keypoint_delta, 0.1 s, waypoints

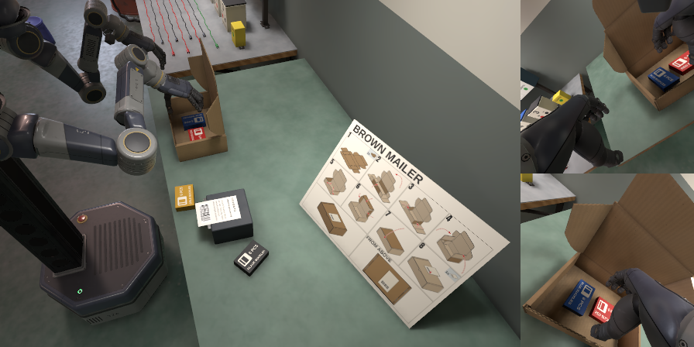R -260 727 896, 1 100 0, 96 -1 29, 78, tips 15 1 125, 21 93 126, 4 94 125, -13 93 122, -28 94 108. L -407 697 1086, 0 100 0, -95 0 -30, 73, tips 15 -3 124, 21 -91 125, 4 -91 125, -13 -91 121, -27 -92 108. Base. Camera 838, 0 77 64, 100 0 0

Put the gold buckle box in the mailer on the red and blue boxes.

R496493424503498498492500500t500504500i500499500m500499500r500498500l500499501 L501500499503500502495500499t500499500i500501500m500500500r501500500l500500500 B500501500
